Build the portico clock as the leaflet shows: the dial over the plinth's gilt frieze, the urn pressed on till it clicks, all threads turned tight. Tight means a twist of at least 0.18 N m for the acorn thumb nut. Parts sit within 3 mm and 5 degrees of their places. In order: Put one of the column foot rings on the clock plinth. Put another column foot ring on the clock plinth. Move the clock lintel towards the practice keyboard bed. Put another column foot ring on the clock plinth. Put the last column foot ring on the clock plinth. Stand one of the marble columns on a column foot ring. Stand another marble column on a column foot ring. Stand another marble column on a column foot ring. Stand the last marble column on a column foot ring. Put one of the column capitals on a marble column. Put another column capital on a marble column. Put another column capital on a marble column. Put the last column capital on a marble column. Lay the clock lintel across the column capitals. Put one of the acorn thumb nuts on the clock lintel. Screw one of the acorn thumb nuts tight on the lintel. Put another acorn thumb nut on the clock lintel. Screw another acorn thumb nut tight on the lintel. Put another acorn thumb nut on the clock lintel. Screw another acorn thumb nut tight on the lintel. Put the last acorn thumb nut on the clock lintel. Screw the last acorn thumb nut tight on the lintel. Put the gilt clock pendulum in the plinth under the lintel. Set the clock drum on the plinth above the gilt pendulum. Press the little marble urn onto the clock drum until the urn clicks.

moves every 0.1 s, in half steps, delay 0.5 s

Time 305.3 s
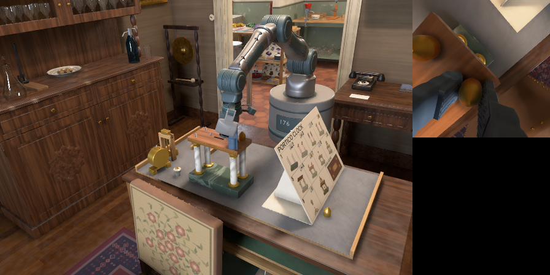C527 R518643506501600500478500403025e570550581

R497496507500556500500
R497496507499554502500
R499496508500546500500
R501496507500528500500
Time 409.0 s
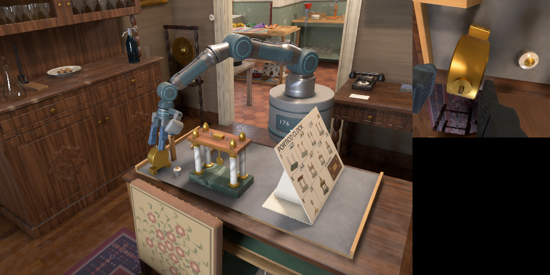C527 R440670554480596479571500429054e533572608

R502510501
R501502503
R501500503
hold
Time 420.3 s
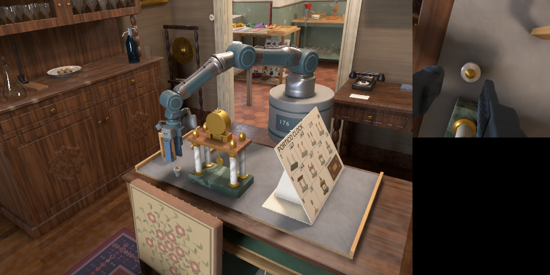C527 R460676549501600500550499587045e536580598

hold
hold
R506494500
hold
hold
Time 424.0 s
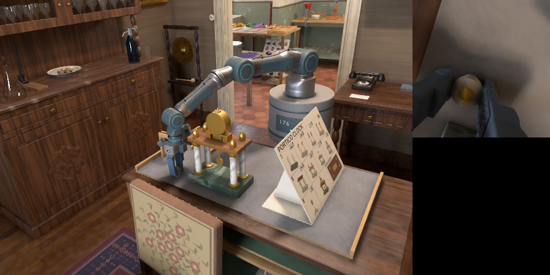C527 R460693549501600500547499588032e534593597

R518382499499504497500
R522376498
R528372494501504498500
R535374495
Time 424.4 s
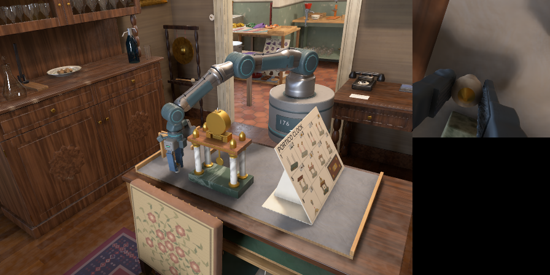C527 R461683548501600500547499588032e536585597

R541378491502502501500
R548380488502502501500
R559386483
R566390482502500501500
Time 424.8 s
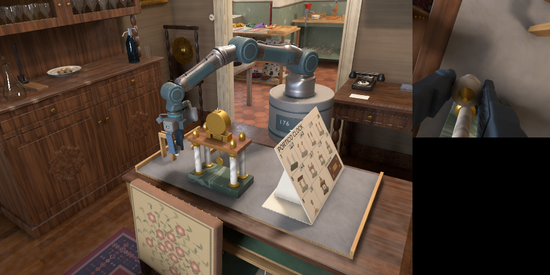C527 R464659548502600500550500587032e540568599

R575398477
R581402471501498498500
R588408470501496498500
R589414468500496500500
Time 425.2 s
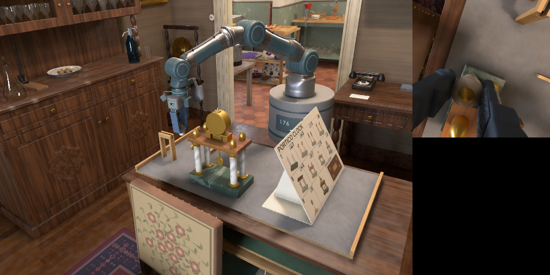C527 R473635545501600500551499586032e549552600

R588426470498496499500
R582442474498496499500
R564464481
R547482487
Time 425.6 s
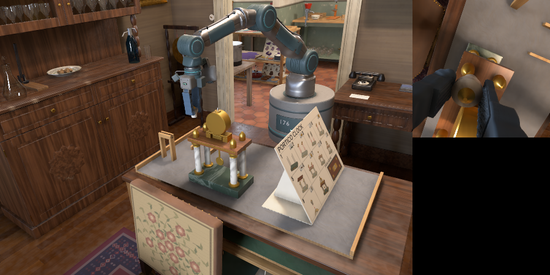C527 R489615539501600501550499587032e560538601

R526500494
R512506498498500499500
R504506502
hold
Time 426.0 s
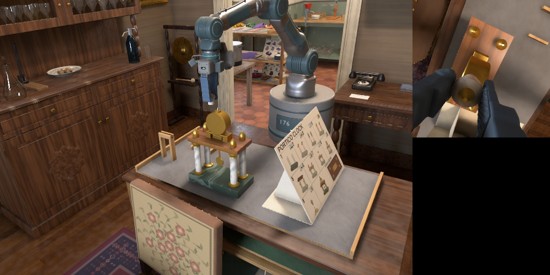C527 R505603534500600500547500588032e571529602

hold
hold
hold
hold
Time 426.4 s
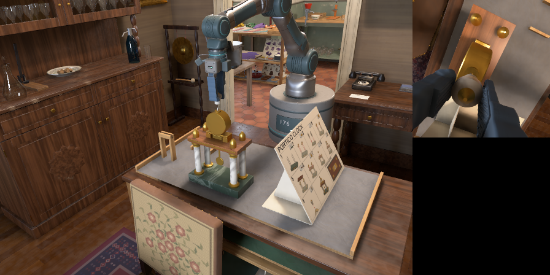C527 R508604533501600500547500588032e573528602

R502498501
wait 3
R501500503
R502504501
R502510501
R502514501
R502516501
R502514501
R504512502
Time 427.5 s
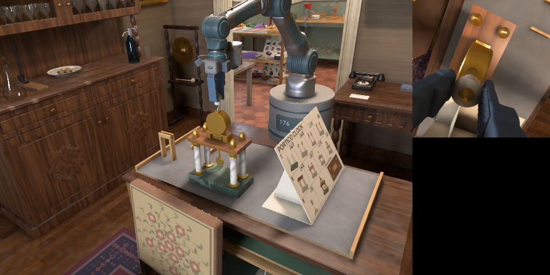C527 R508604533501600500547500588032e572528602

R504510502
R504508502
R502504501
hold
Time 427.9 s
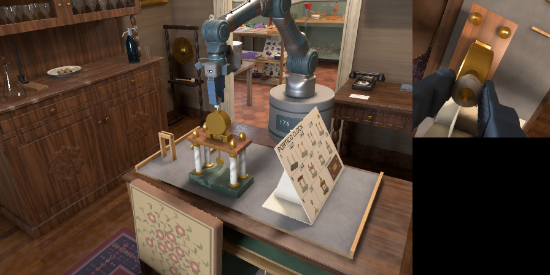C527 R508608532501600500547500588032e572529601

hold
R502500501
R502502501
R502504501
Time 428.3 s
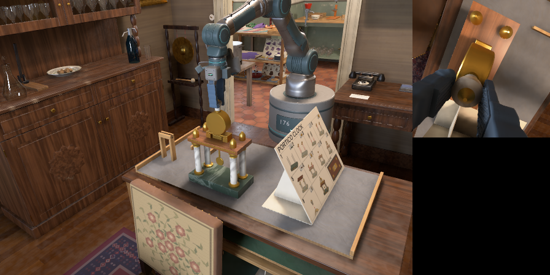C527 R508610532501600500547500588032e572529601

R504508502
R504514502
R502518501
R502522501
R502524501
R503524503
hold
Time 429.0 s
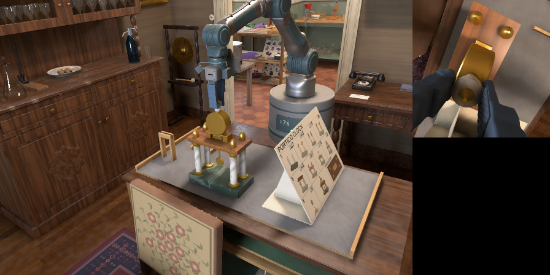C527 R508610532500600499547501588032e572529601

R502520501
hold
hold
R503516503
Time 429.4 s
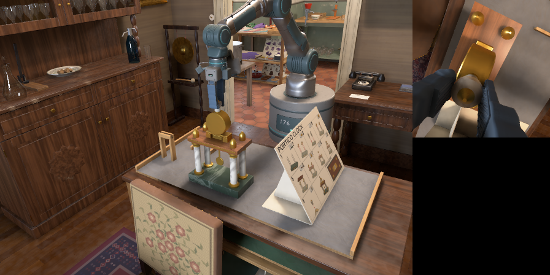C527 R508611532499600498547502588032e572529601

R503514503
R503508503
R503504503
R503498503503500499500
R505492504
R505490504
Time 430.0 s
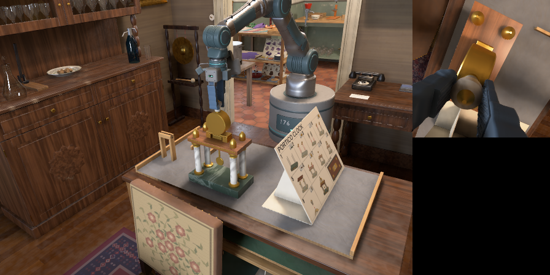C527 R508612532500600498547502588031e572529601

R505488504
hold
hold
hold
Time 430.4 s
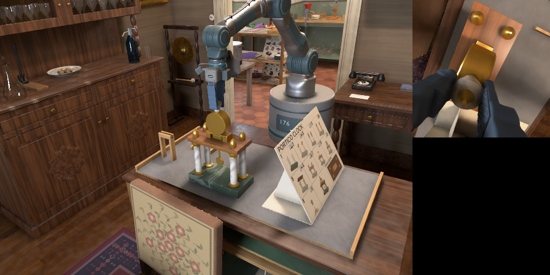C527 R508612532500600499547501588031e572529601

hold
hold
R503496503
R503498503
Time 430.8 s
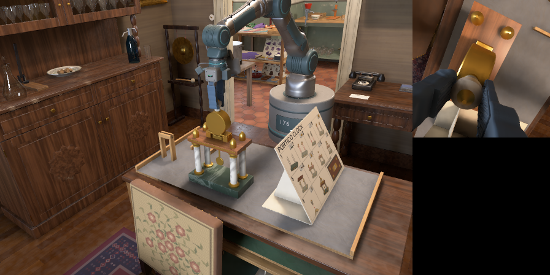C527 R508611532500600499547500588031e572528601

R504500502
R504498502
R504498502
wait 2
R504498502501500498510
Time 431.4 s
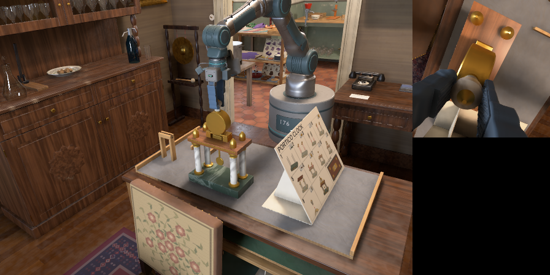C527 R508611532500600499547500588031e572528601

hold
hold
hold
hold
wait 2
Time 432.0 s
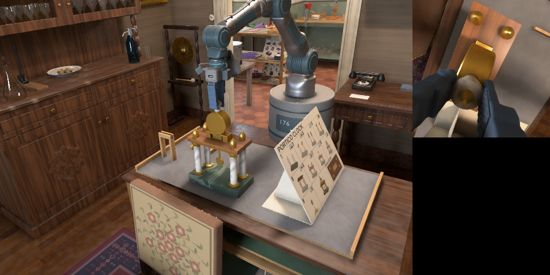C527 R508612532500600499547500588031e572529601

hold
hold
hold
R501494503
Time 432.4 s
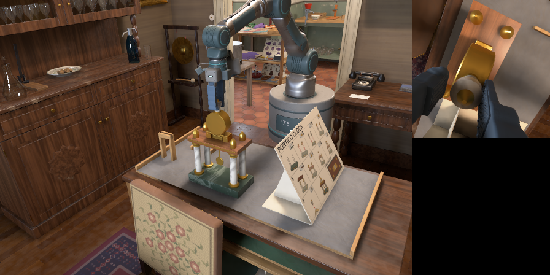C527 R508612533501600500547500588041e572529601

R503488503
R503472503
R505458504
R511448511
R521444522
R536450539
R551458554502500501509
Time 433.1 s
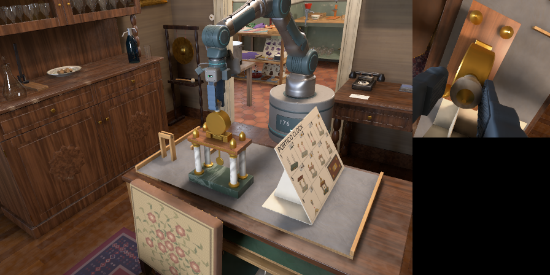C527 R508611533501600500547500588041e572528602

R564472570
R571482575
R566490571
R556494558
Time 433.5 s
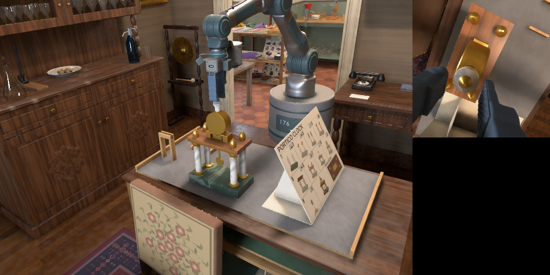C527 R511600535501600500547500588041e576523606

R538496540
R524498525
R511498511
hold
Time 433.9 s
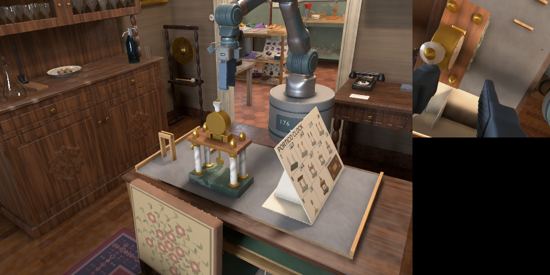C527 R523596549500600500547500588050e588512619

hold
hold
R503498503
hold
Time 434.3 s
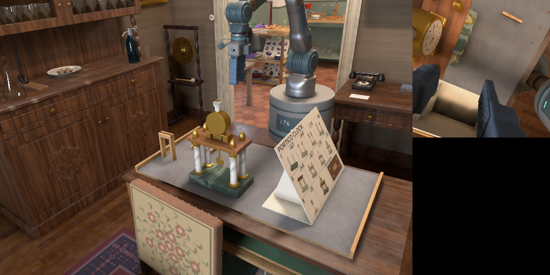C527 R530595557500600500547500588050e593509624

hold
hold
hold
hold
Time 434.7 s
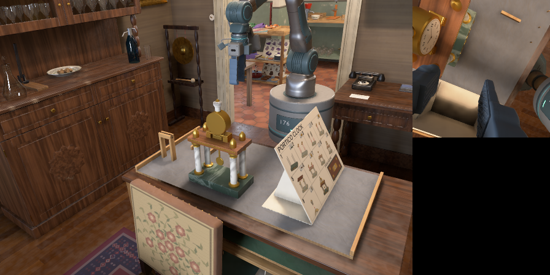C527 R530595557500600500547499588050e593509624

hold
hold
hold
hold
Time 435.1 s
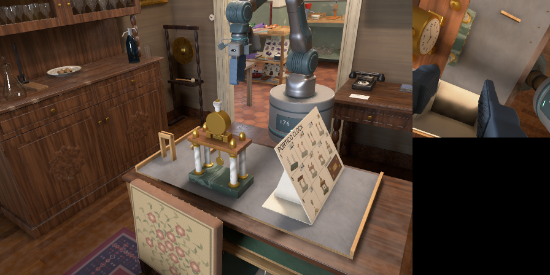C527 R530595557500600500547499588050e593509624

hold
hold
hold
hold
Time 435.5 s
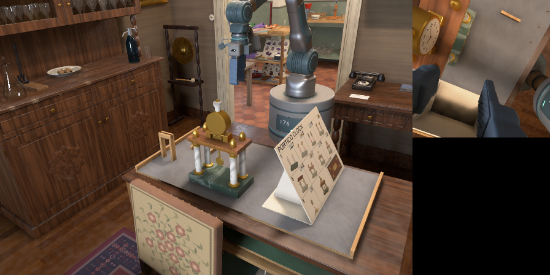C527 R530595557500600500547499588050e593509624

done
